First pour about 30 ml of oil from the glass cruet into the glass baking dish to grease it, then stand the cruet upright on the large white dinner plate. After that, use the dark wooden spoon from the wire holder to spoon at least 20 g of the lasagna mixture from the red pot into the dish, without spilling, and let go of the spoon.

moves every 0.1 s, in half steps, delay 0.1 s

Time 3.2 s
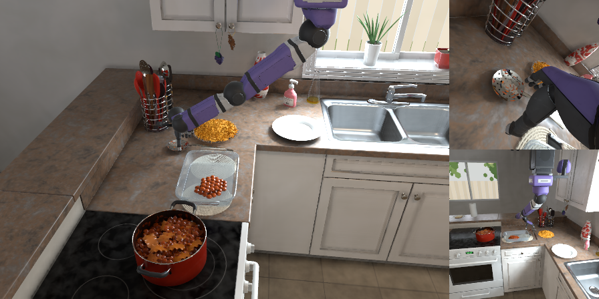C533 R447737633500600500512500599093t515490622i521603619m504605623r487605619l472601598e510658595

hold
R492496508501498504500
R481490520504492509500
R469482540508488516500
R464474553512484526500
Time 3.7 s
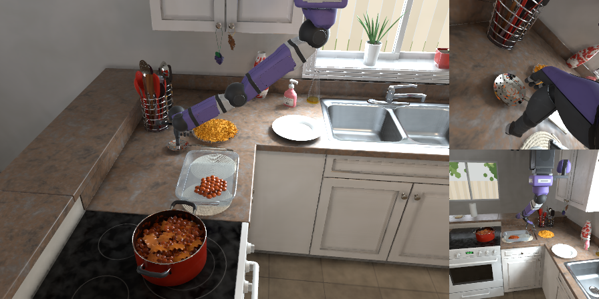C533 R445736635497600501509500600093t515490622i521603619m504605623r487605619l472601598e511659596

R468466568515484531500
R481462576516484533500
R500458582516488535500
R524456586517492537500
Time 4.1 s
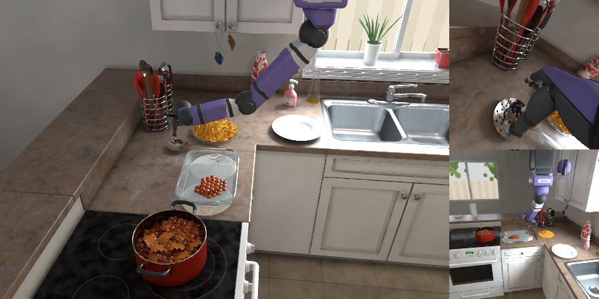C533 R438728650475596509498490599093t515490622i521603619m504605623r487605619l472601598e522671602

R546458588517496537500
R563462586514500534500
R576470583513504532500
R583476579509506529500
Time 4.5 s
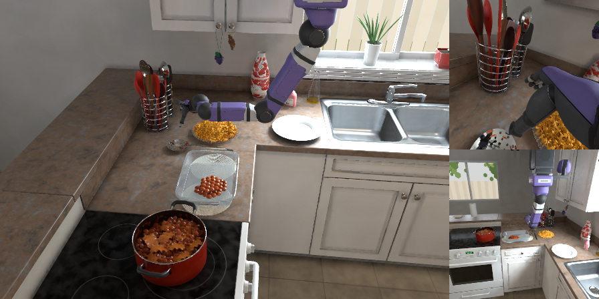C533 R447720668453586518500480598093t515490622i521603619m504605623r487605619l472601598e542685609

R589482572508508527500
R595484567506510524500
R597488564505512522500
R600492562503514519500
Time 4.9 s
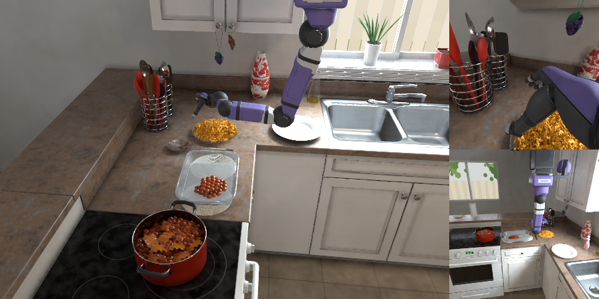C533 R464716683440576525510476596093t515490622i521603619m504605623r487605619l472601598e563693612

R601494558504514517500
R602496554502516515500
R605498551502518515500
R603498549502518515500
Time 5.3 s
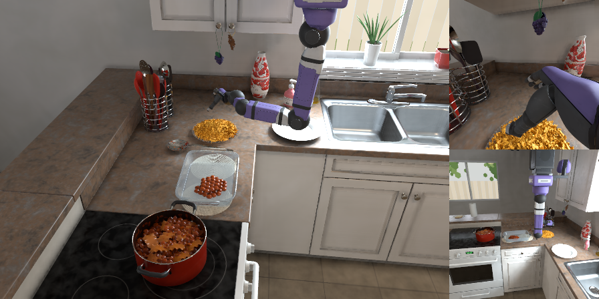C533 R485714695434568533522476594093t515490622i521603619m504605623r487605619l472602598e579695610

R606500545502518515500
R607500543503520513500
R607502541503520511500
R608504537501520511500
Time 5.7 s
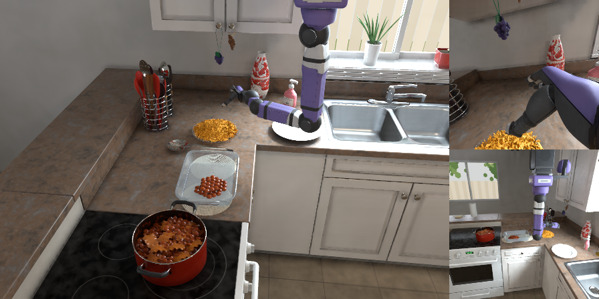C533 R506714705433561543537477590093t515490622i521603619m504605623r487605619l472601598e590695604

R609506535501522511500
R610506532503524511500
R610508532503524511500
R611508528503524511500
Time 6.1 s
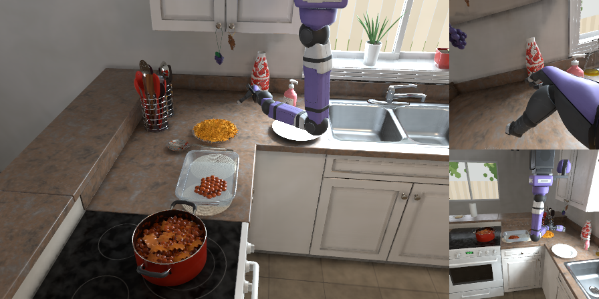C533 R528715713436555553551479583093t515490622i521603619m504605623r487605619l472601598e595694596

R611510526504524509500
R612510524504524509500
R612512524504524509500
R610514521506526510500
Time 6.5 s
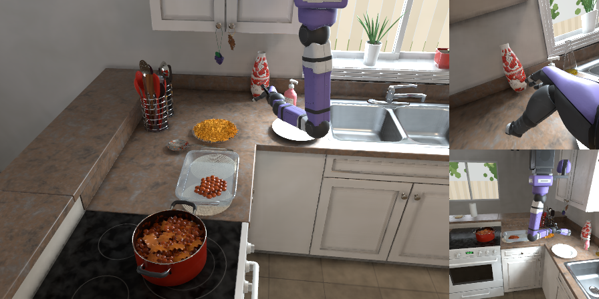C533 R551716719442549564566482573093t515490622i521603619m504605623r487605619l472601598e594693589

R611518519506526508500
R611518519506526508500
R611518519504524507500
R611518519506524508500
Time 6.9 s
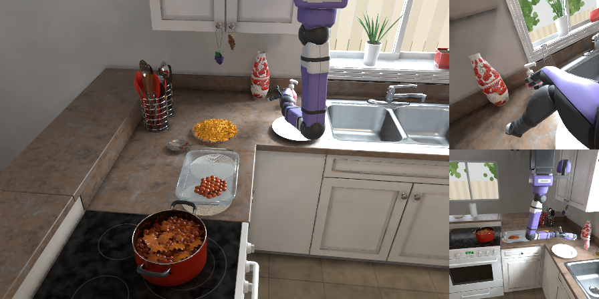C533 R574719723451543576578483560093t515490622i521603619m504605623r487605619l472602598e589692585

R611520519506522508500
R608522521506522508500
R610522523504520507500
R609522525504520509500
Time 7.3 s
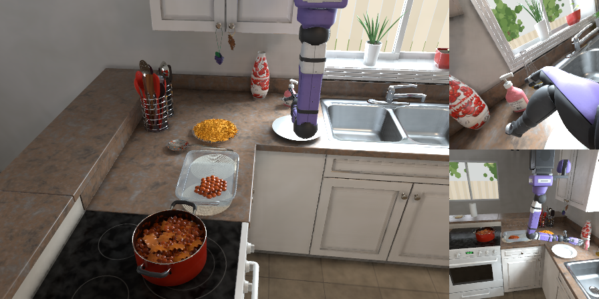C533 R597723728461538584587486547093t515490622i521603619m504605623r487605619l472601598e582693589

R611520528506518510500
R609522527506514510500
R610520530506512510500
R610516532503510511500
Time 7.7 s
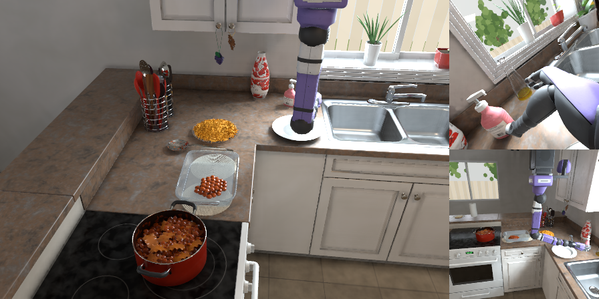C533 R616727733467533589592490538093t515490622i521603619m504605623r487605619l472601598e581695600

R603512532503508511500
R597510531503506513500
R580506526501504511500
R559504521500502508500
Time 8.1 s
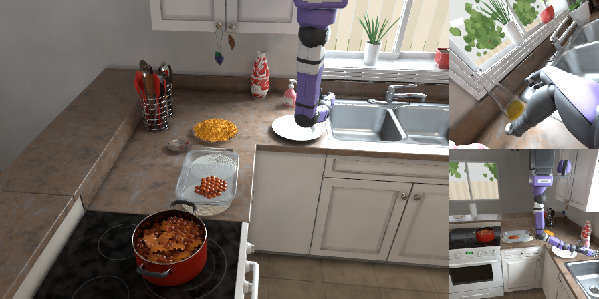C533 R640730740470527592595497532093t515490622i521603619m504605623r487605619l472602598e588695614

R532502512
R513502505
R504500501
hold
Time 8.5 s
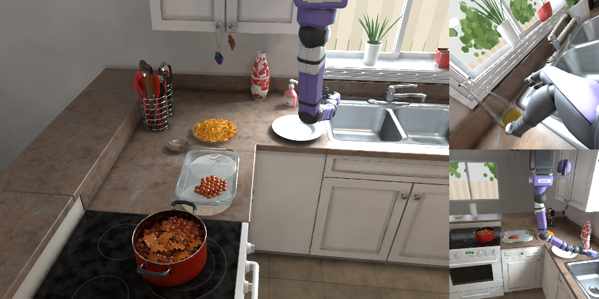C533 R646730743469526592595500532093t515490622i521603619m504605623r487605619l472602598e593694620

hold
R493504519
R488510540
R484512564
R484516570
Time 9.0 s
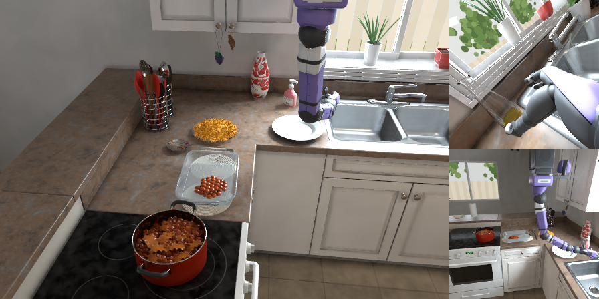C533 R645731746469526592595500532093t515490622i521603619m504605623r487605619l472602598e594693623

R482514572
R482512565
R484508558
R486506548
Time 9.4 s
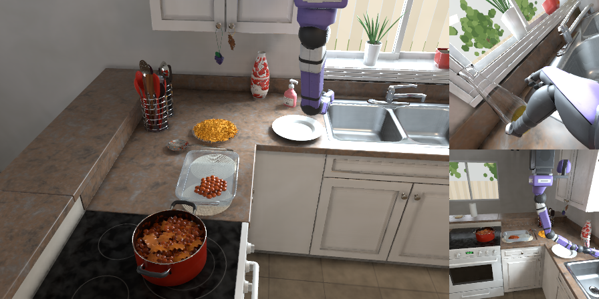C533 R642733759469526592595500532093t515490622i521603619m504605623r487605619l472602598e598690635

R487502542500500500500
R486502538
R489500536
R490500532
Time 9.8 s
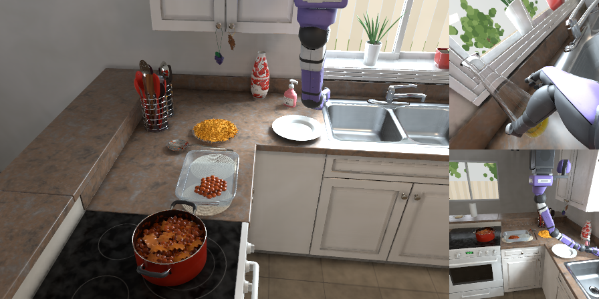C533 R638734769469526592595500532093t515490622i521603619m504605623r487605619l472602598e600686645

R495500519
R498500508
hold
hold
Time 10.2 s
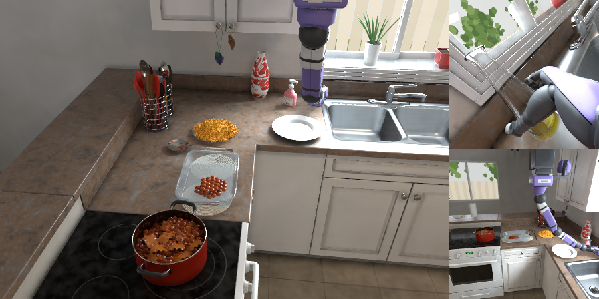C533 R637734774469526592595500532093t515490622i521603619m504605623r487605619l472602598e600683650

hold
Rt500505500i500496501m500495500r500495500l500497502
hold
Rt500505500i500497501m500495500r500496500l500497502
Rt500504500m500495500r500496500l500497502
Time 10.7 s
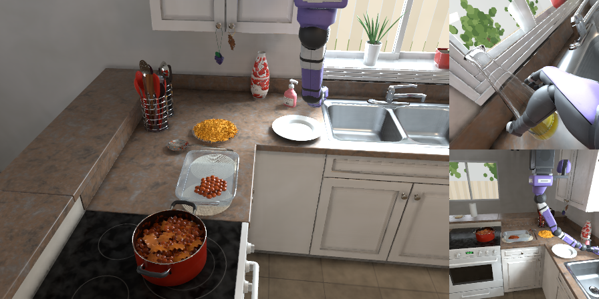C533 R637734774469526592595500532092t515494622i521600620m504601623r488601620l472599600e600683650

Rt500504500m500495500r500496500l500496502
Rt500504500i500497501m500495500r500496500
Rt500505500i500496501m500495500r500496500l501496502
Rt500504500i500496501m500495500r500496500l501496502
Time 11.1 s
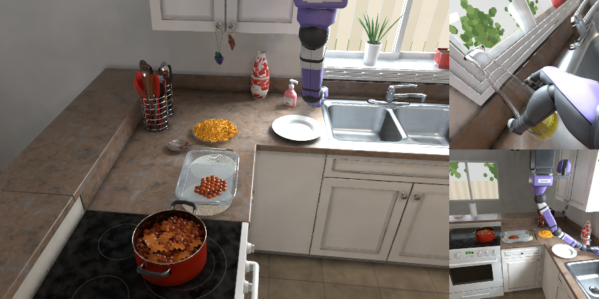C533 R637734774469526592595500532085t515498622i521599620m504596623r488597620l472595602e600683650

Rt500504500i500496501m500495500r500496500l500496502
Rt500504500i500498501m500495500r500496500l500496502
Ri500498501m500495500r500496500l500496501
Rt500498500i500496501m500495500r500496500l500496501
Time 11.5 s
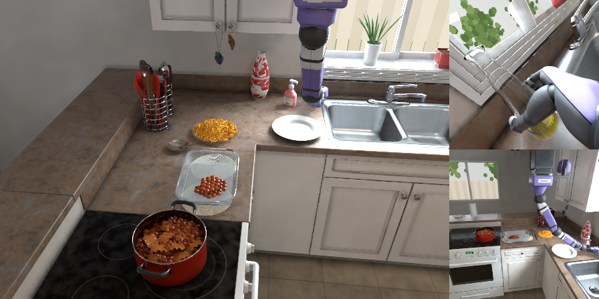C533 R637734774469526592595500532074t515503622i521594622m504589623r488592620l472590604e600683650

Ri500495501m500495500r500496500
Ri500495501m500495500r500496500l500501500
Ri500495500m500495500r500496500
Ri500495500m500495500r500496500l501500500
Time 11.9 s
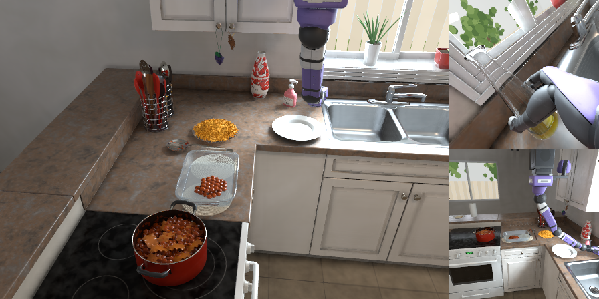C533 R637734774469526592595500532069t515502622i521589623m504583623r488587620l472587605e600683650

Ri500496500m500495500r500496500l500497501
Ri500494500m500495500r500496500
Ri500494500m500499500r500495500l500497501
Ri500495500r500495500l500496501
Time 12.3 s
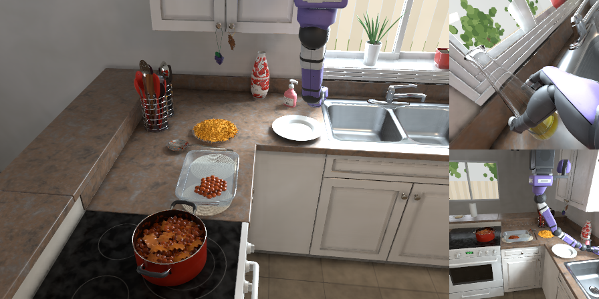C533 R637734774469526592595500532064t515502622i521583623m504578623r488582620l472585605e600683650

Ri500495500m500501500r500499500l500496501
Ri500495500l500496501
Ri500495500r500501500l500496501
Ri500495500l500496501
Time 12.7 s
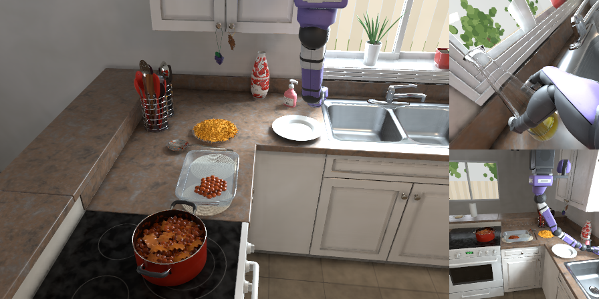C533 R637734774469526592595500532061t515501622i521576623m504578623r488580620l472581607e600683650

Ri500495500l500495501
Rt500507500i500497499m500498499r500499500l500493501
Rt501523499i500490498m500493498r500497499l501498500
Rt502537494i499483496m500490497r500495499l501498500
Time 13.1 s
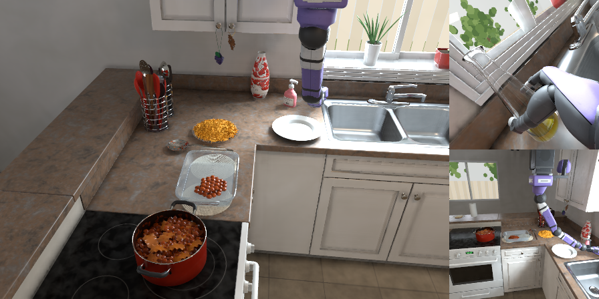C533 R637734774469526592595500532059t515501622i521571623m504578623r488580620l472576607e600683650

Rt501540492i499479495m500489498r500494499l501497500
Rt499537491i499477494m500488497
Rl501492501
Rt498536491l501491501
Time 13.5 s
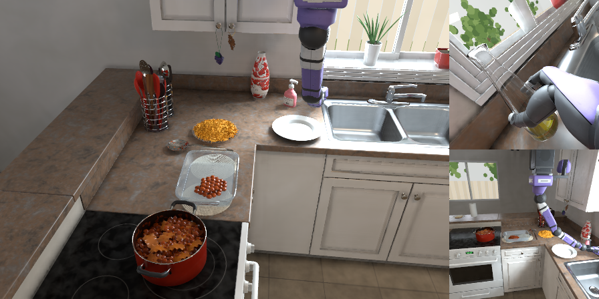C533 R637734774469526592595499532053t518507623i521573623m504577623r487579619l472577607e600683650

Rt497536491l502492501
R498498500l502496500
R501480496
R503456495
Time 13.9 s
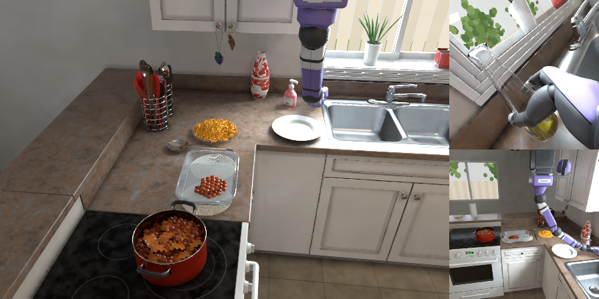C533 R637734774470526592595499532053t518507624i520573623m504577623r487579619l471576608e600684650

R515424500501496496500t495536491l503496500
R521402507500494492500
R522386510499490487500
R508380510497486487500t496536491l502496500
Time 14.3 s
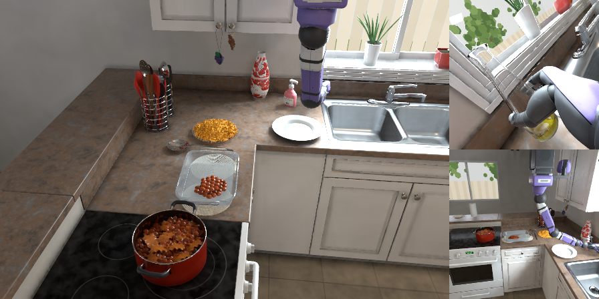C533 R639722773468527591594497534053t517507624i520573623m504577623r487580619l472577607e599687643

R486382507498482485500l502492501
R460390504500480484500
R432408500502478484500
R414424497503476486500t495536491l503495500
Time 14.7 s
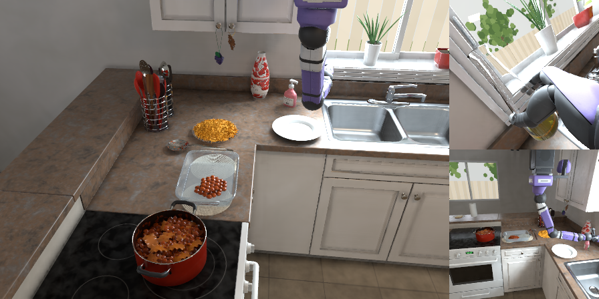C533 R637699774461532586589488544053t516507624i520573623m504577623r487580619l471577607e600688640

R399444493504476491500
R391458491504478493500
R386474488503478497500
R385482483504478499500
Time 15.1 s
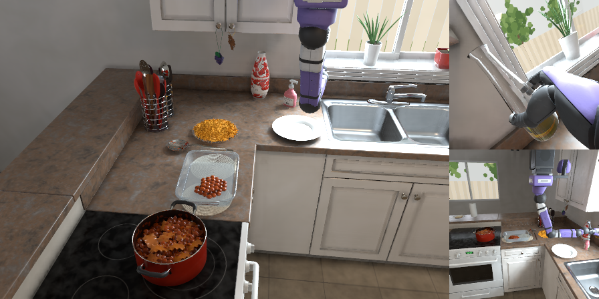C533 R617686773451534580580481557053t516507624i520573623m504577623r487580619l472577607e596690637

R386492478504480501500
R387498474503480503500
R388506468503480505500t494536490l503496500
R390510462503480505500
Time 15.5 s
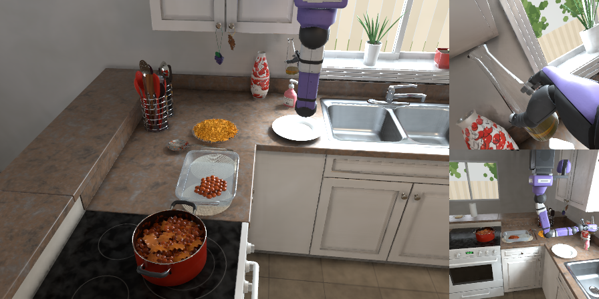C533 R596684769441532574572479566053t516507624i520573623m504577623r487580619l472577607e590692631

R392514454500482506500
R397516451500482506500l503497500
R400520446500482508500
R403522441498484508500
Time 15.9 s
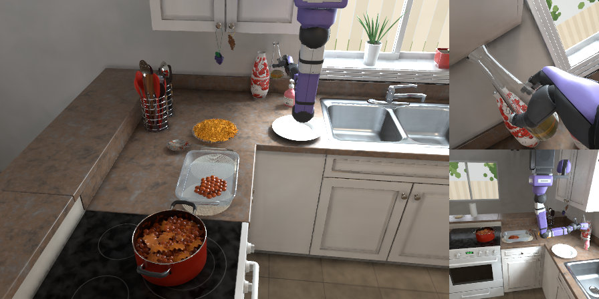C533 R574686760431529566564481575053t515507623i520573623m504577623r487580619l472578607e586694623

R408524432498484508500
R413526427498484508500
R421528420496486509500
R424528415496486509500t496535491m501487497r501493500l501496501
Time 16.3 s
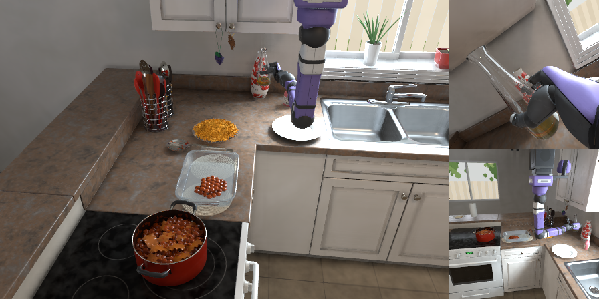C533 R552692745422525557555485582053t514507623i520573623m504577623r487580619l472579607e584695611

R433528407494486507500
R440528402494486507500
R449526399493488504500
R458524395493490504500
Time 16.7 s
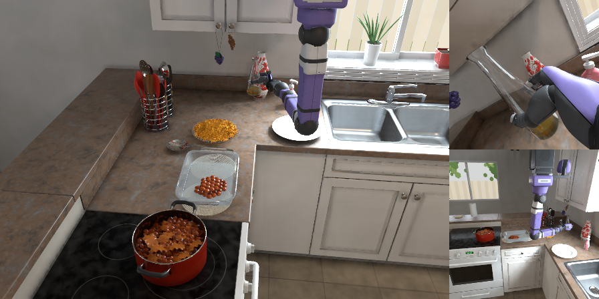C533 R538698726416523548548491587053t514507623i520573623m504577623r487581620l471579607e586694596

R468518389493490502500
R475514386494488500500
R481502386495486497500
R484490389498486491500
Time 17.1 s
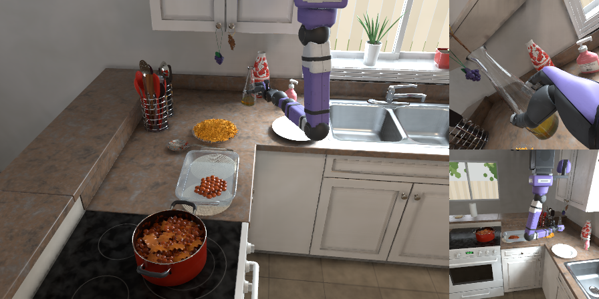C533 R531702704412524541541497591053t514507623i520573623m504577623r487581620l472579607e593690579

R475478401504480484500
R463470419511476480500t498535491i500477495r501493499
R452466445520472478500
R446472460524472479500
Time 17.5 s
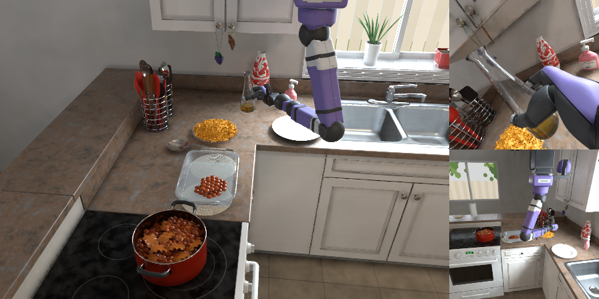C533 R526699683410532530529491595053t514507623i520573623m504577623r487581620l472579607e604684568

R443478471527472482500
R443486471527472482500
R446492470527474482500
R446496468529476484500
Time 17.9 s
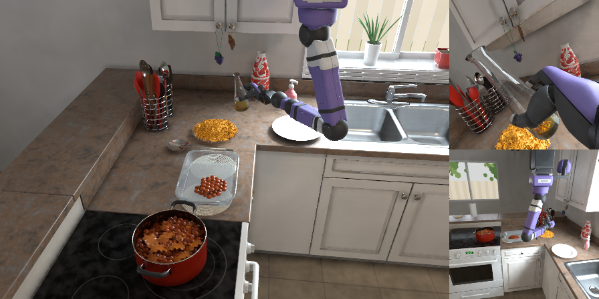C533 R515695675410540519508471595053t514507623i521573623m504577623r488581620l472579607e607684571

R447500466531476485500
R450504463531476485500
R454508462531476485500
R455510456533476485500
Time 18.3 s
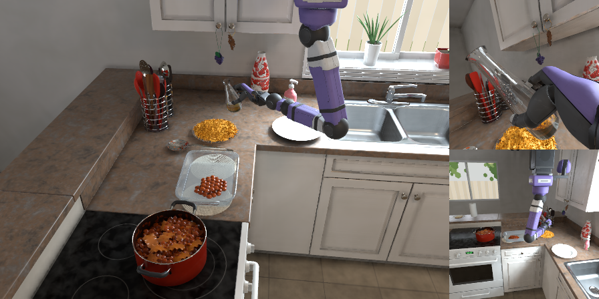C533 R506695669412545514491454588053t514507623i521573623m504577623r488581620l472579607e609686576

R458514454532476487500t499535491i500477494
R461516449532476487500
R466520448534478488500
R468524447534480488500
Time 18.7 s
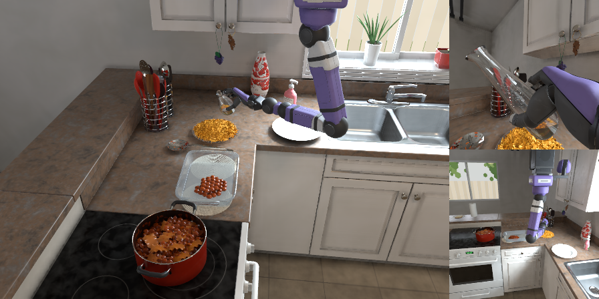C533 R496698659415552511470436571053t515507623i521572623m504577623r488581620l472579607e610687580

R472530446534480488500
R475530444536480488500
R477534443536480488500
R479538443536482488500
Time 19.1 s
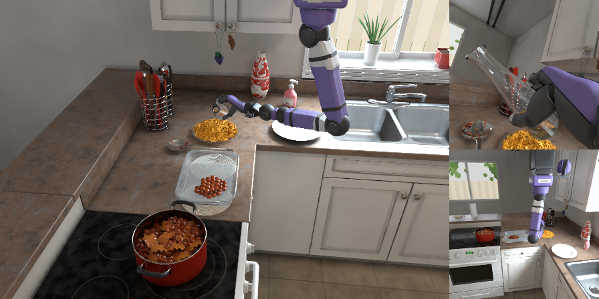C533 R490704648418556512456424548053t515507624i522572623m504577623r488580620l472578607e613687584

R479544443536482488500
R481546444536482486500
R477548451534484486500
R476546457530486487500
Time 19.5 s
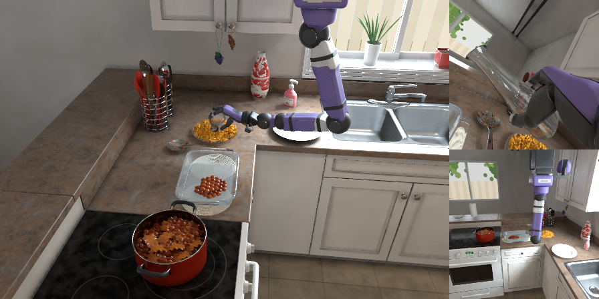C533 R486713636421559517445419522053t516507624i522572623m504577623r488580620l472578607e616688590

R477538467523488489500
R483524477516492494500
R491512487509496496500
hold
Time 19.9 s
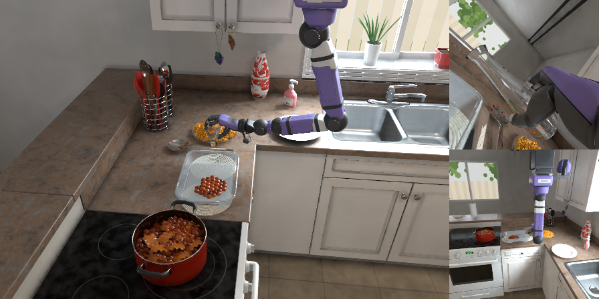C533 R482721630423561521438421503053t516507624i522572623m504577623r488580620l472578607e614689596

hold
hold
hold
hold
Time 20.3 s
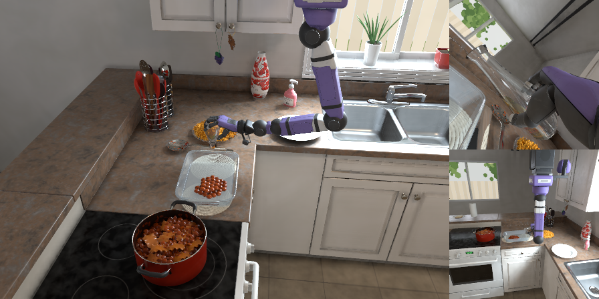C533 R481722629424561522438422502053t516507624i522572623m504577623r488580620l472578607e614689596

hold
hold
hold
hold
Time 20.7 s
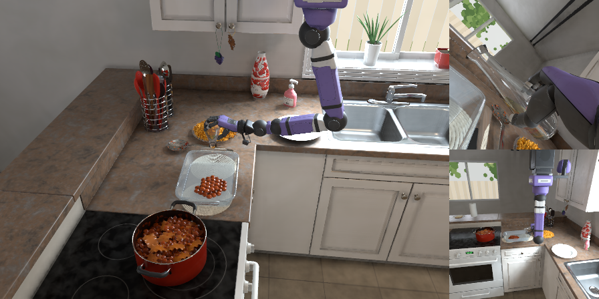C533 R481722629424561522438422502053t516507624i522572623m504577623r488580620l472578607e614689596

hold
R500498500506500500500
R498498501510498500500l501495501
R497498503512498501500
